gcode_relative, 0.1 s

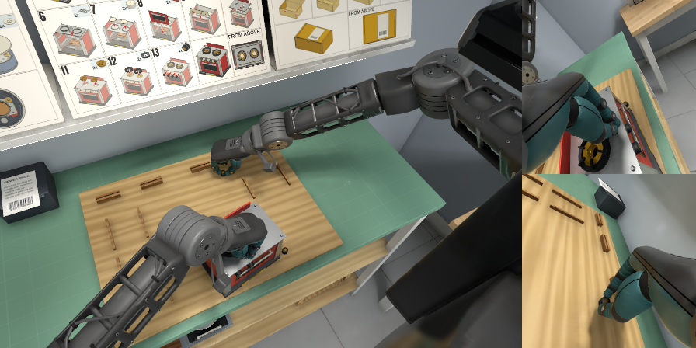R 620 -62 58, 16 2 -99, 59 80 11, 3, tips 15 33 125, 16 58 126, 7 44 67, -10 41 59. L 350 32 141, 1 -5 -100, -11 99 -5, 0, tips 15 -42 123, 23 -49 125, 7 -49 125, -10 -42 58. Base. Camera 113 222 798, 48 -39 -79, -55 -83 9

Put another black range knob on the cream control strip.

T1 G91 G1 X-9.8 Y-3.0 Z3.0 A-0.8 B-1.8 C-0.4 S0.0
